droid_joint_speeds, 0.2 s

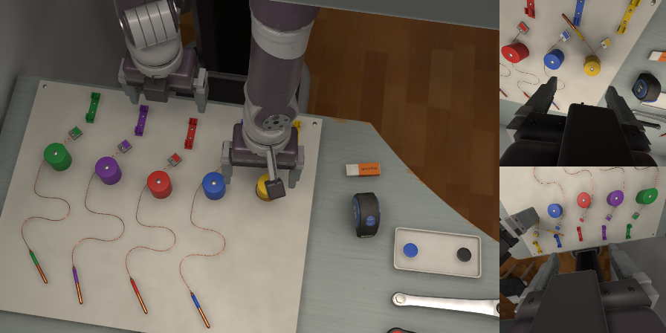R joints -28 20 29 110 0 20 28, 349 -36 200, 0 0 -100, 0 -100 0, 94. L joints -11 43 21 108 119 0 77, 424 118 110, 13 -3 -99, -9 100 -4, 94. Torso joints 830. Base. Camera 774 149 1117, -34 -5 -94, -14 99 0

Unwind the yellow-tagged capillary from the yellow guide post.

[0.00, 0.00, 0.00, 0.00, 0.00, 0.00, 0.00, 0.00, -0.26, 0.33, -0.29, 0.15, 0.99, -0.19, 1.02, 0.00, 0.000, 0.000, 0.000, 0.00]
